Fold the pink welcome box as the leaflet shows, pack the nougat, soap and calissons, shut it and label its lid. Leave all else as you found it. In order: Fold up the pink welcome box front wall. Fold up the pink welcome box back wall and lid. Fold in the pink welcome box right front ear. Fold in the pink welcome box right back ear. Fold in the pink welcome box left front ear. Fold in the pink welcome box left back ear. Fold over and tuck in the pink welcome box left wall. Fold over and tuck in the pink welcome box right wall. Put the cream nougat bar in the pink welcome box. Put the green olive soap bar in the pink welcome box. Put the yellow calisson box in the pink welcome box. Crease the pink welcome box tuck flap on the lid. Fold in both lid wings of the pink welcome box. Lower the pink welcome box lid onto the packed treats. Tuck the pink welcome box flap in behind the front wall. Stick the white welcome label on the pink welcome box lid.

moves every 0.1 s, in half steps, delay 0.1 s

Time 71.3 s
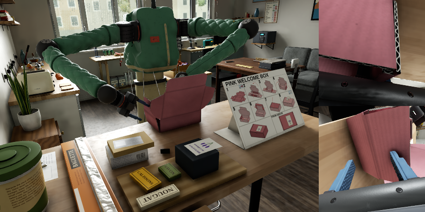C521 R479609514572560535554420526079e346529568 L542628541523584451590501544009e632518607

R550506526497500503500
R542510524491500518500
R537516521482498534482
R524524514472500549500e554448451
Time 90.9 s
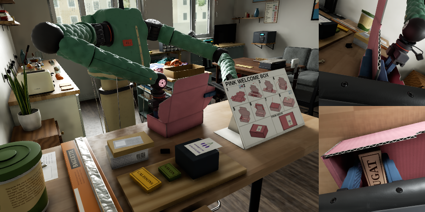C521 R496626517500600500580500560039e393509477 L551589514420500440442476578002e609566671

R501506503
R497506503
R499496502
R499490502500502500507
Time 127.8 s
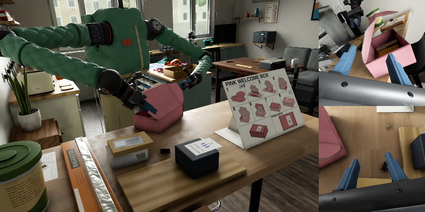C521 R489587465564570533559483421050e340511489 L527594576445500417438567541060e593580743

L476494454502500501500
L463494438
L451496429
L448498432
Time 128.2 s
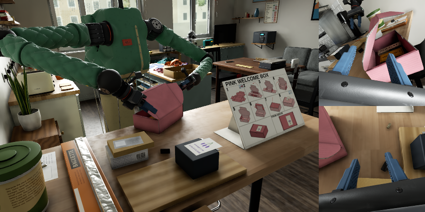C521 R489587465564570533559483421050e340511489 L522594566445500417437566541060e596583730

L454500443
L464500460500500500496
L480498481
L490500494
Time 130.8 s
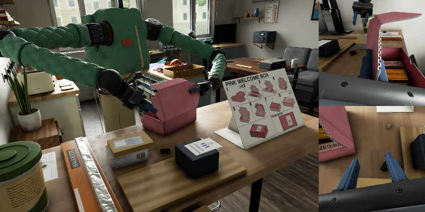C521 R489587465564570533559483421050e339511489 L537590531426500432435526571003e609569689

L543492457518510514500e501478434
L536492465514508512500e500482442
L520494482508502507500
hold
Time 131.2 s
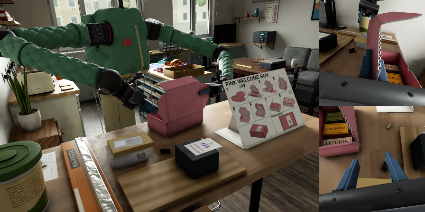C521 R489588465564570533559483421050e339511489 L547589521420501439440509579003e611562677

hold
L499494504499500502500
hold
hold
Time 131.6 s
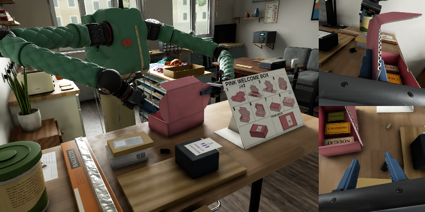C521 R489587465564570533559483421050e339511489 L547588520421501439439507579002e611561677

R487506523487490501500
R471516551471480503488
R463524582457470504500e481492510 L498494506499500502500
R464528604446462506460e484488509 L500494506
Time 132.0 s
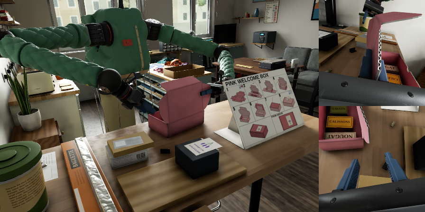C521 R485591472560575528567473431050e334511492 L547589520420500439440507579002e611561677

R479530612438458510460e505486498
R499532610436454513475
R523530598437450518500
R540530589435450521500
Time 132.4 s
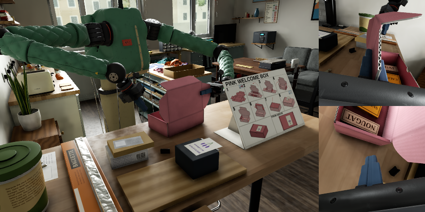C521 R481597493549586511584456468000e334509492 L547588521421500439439507579002e611561677

R547532581439450523500e643474445
R549536576448450527500 L499496502
R553552560467454530500e664510456
R556570544484462528500
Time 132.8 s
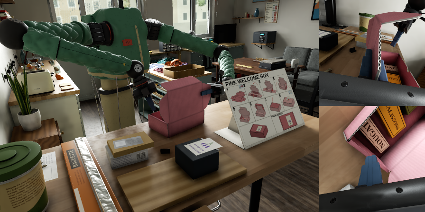C521 R490605511534593486593469521000e362503481 L548589520420500440440507579002e611561676

R538578524496476520500
R517570507499492508500
R502554501499498502500
R497532501e527516498
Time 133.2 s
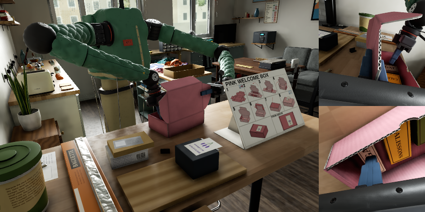C521 R499622517523596485590485540000e385510477 L548589520420500439440507579002e611561676

R500514500e522504498
R507504494e515506500
R512502486e516504498
R514500482
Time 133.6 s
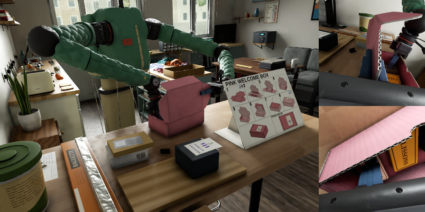C521 R500626516523596485590485541000e388512477 L547588520421501439440507579002e611561676

R510496487
R502492494
R501472498 L497494503499502502500
R499456502
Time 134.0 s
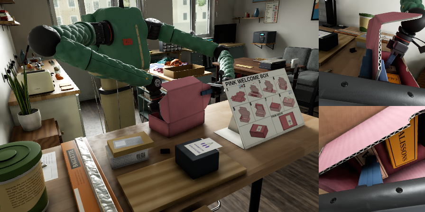C521 R502626513523596485590485541000e388512477 L548589520421500439439507579003e611561676

R497462503
R498480506
hold
R501496503
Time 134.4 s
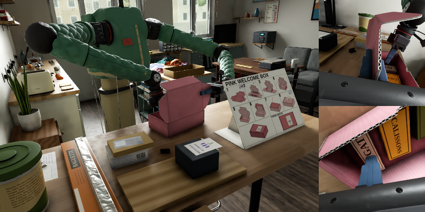C521 R502619513523596485590485541000e386509477 L547588520420500440440507580002e611561676

hold
hold
hold
hold
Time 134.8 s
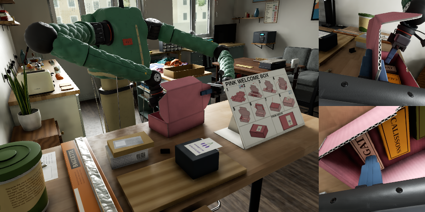C521 R502619513523596485590485541000e386509477 L547589520420500440440507580002e611561676

hold
R500496504
hold
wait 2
R488472513
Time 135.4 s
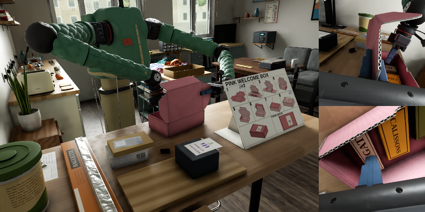C521 R502619513523596485590485541000e386509477 L547589520420500440440507580002e611561676

R475446520501504496500
R452432507504516484500e413490512
R433430484509528471500e362502526
R431440457523540468500e344512539
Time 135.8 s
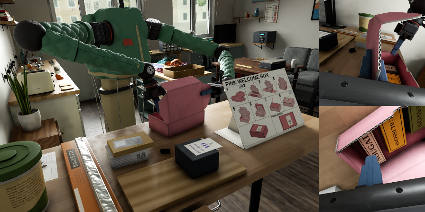C521 R495608514529594485592477533000e375506478 L548589520420500440440507580002e611561676

R440454435542546472500e352518546
R452466420555550475500e375518547
R463470414565550477510e410512541
R481470408565548483509e449512525
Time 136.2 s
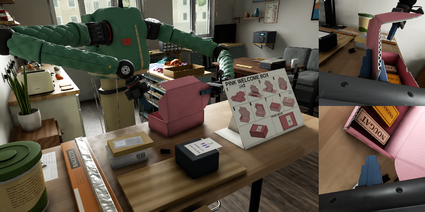C521 R482599499546589503588455488000e340509488 L547588520420500440440507580002e611561676

R498468404562544490523e491510505
R520466402559540498500
R541466398557538503540
R561470408554534505500
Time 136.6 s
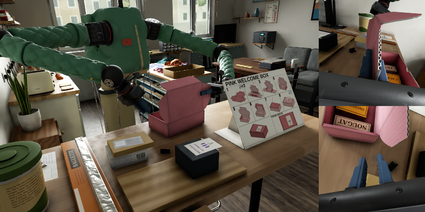C521 R484592476555579526574468441031e334511491 L547589520420500440440507580002e611561676

R573476426550530505508e600508456
R574482467535522503500e592504464
R565488515516512502500e573500473
R537494547e540502486
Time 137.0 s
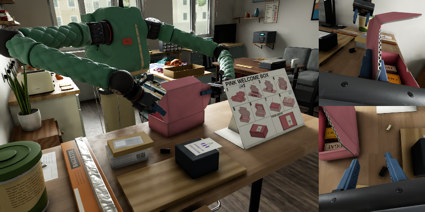C521 R499589464558571539561493421050e350512484 L547589520420500440440507580003e610561676

R511494558e515498495
R487500564
R478502566
R488500566
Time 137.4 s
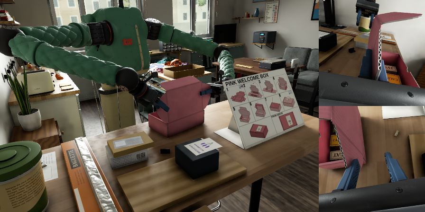C521 R500588476559571539560494421050e351511484 L547589521420500441441507580003e611561676

R507502569
R531502568e536496486
R545500559e551494482
R553498545e560498479
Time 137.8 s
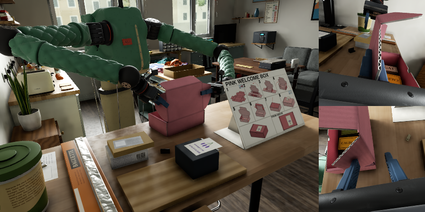C521 R502589488559571539561493421050e350510485 L548588521420500441441507580003e611561676

R553498534501502498492e567500479
R539494522501502498500
R520496515500500500469
R510496508
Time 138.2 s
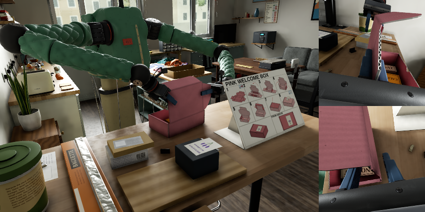C521 R512589494559571539560494420032e358508482 L548589520420500440440507580002e611561676

R505496504500500500486
hold
hold
R502498505
hold
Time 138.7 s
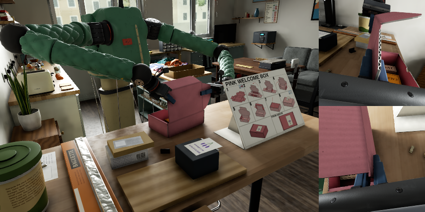C521 R512589495558571540561494421008e360508481 L547589520420500440440507580002e611561676

hold
hold
L499496502500500500525
hold
hold
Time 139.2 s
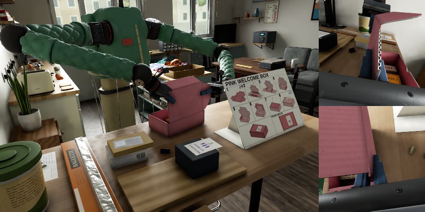C521 R513589495559571540561494421008e360508481 L548589520420500440440507580002e611561676

hold
L497496503
hold
hold
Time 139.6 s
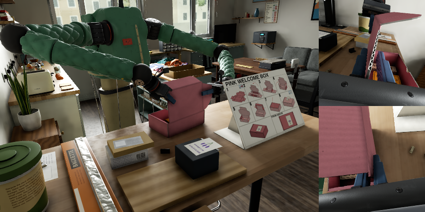C521 R513589495559571540561494421008e360508481 L547588520420500440440507580027e611561676

hold
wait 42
L509496510500500500523
L529494525
L553492541
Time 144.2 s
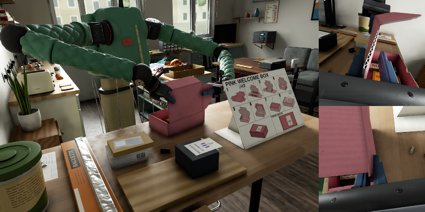C521 R513589495559571540561494421008e360508481 L548588521420500440440507580028e611561677

L575490556e510488545
L583488551499498502500e509484536
L578486521
L567484484500500500500
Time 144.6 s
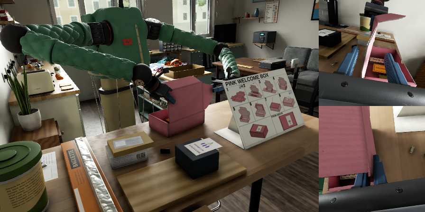C521 R513589495559571539561494421008e360508481 L562587530420500439440507579051e613557687

L547486448
L521490437
L488494450
L465494479e493504463
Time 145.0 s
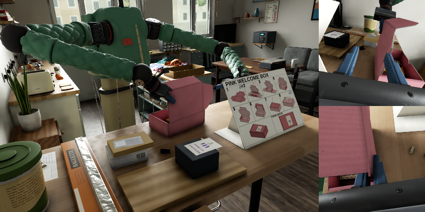C521 R513589495559571540561494421008e360508481 L573585522420500440440506580051e613556679

L454496514
L451498536
L447502546
L443502535
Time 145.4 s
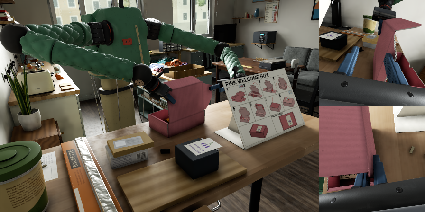C521 R513589495559571540561494421008e360508481 L564585522421500439439506579050e612557680

L438502516e495512491
L435500495e493510469
L438498477
L446498468
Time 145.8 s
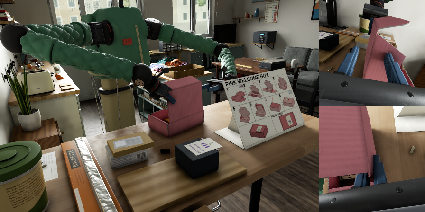C521 R512589495558571540561494421008e360508481 L551585525421500439439506579050e612559682

L458496466
L471496471500500500486
L483496483
L492496493
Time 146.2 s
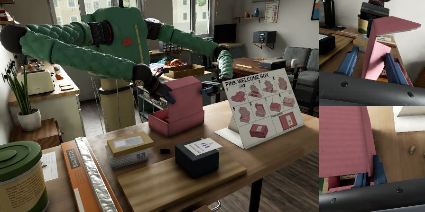C521 R512589495558571540561494421008e360508481 L542585518420500440440506580051e610561674

hold
hold
hold
L499496502500500500478
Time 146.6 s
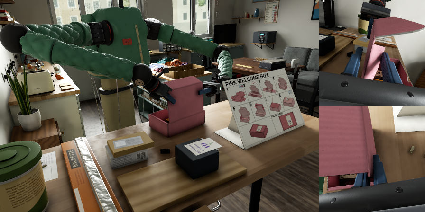C521 R513589495559571539561494421008e360508481 L541585517420500440440506580037e610561672

hold
hold
L499498504
hold
hold
